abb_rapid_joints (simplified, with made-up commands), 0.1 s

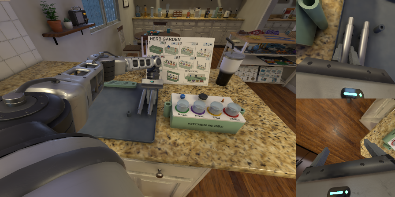R joints 152 56 -126 97 -57 105 -146, 380 -319 340, 0 0 -100, 0 100 0, 110. L joints 76 52 -89 53 111 -104 40, 433 385 25, -44 -36 -82, -63 78 0, 22. Torso joints 470. Base. Head 46 40. Camera 99 61 438, 53 55 -64, 72 -69 0
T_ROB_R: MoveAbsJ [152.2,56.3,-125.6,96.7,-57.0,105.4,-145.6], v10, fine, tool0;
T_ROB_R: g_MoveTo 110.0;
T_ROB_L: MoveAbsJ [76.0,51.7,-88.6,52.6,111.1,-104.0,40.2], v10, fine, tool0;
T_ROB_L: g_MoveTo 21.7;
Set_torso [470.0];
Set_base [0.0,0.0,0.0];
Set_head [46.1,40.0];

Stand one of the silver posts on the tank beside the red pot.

T_ROB_L: MoveAbsJ [76.7,52.2,-88.4,53.3,111.2,-104.8,40.8], v30, fine, tool0;
T_ROB_L: g_MoveTo 10.6;
